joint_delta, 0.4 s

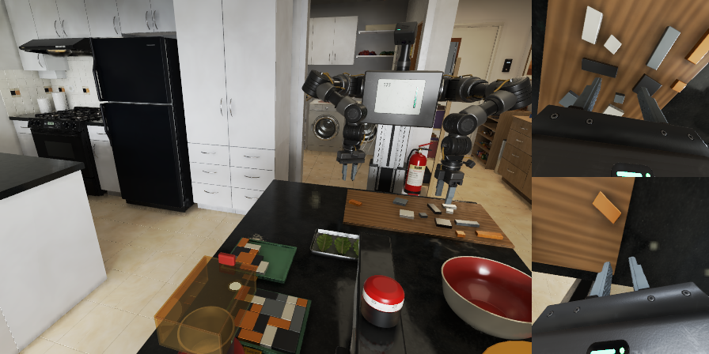R joints 98 18 -119 99 -63 3 -41, 516 -161 1013, 0 0 -100, 51 -86 0, 30. L joints 95 22 -119 87 -63 7 85, 564 210 1003, -1 0 -100, 94 34 -1, 64. Torso joints 885. Base. Camera 1798 -23 1496, -86 -36 -36, -39 92 0

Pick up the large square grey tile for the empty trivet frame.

R480388537446481512566500 L475420441277539598235500 B500500500
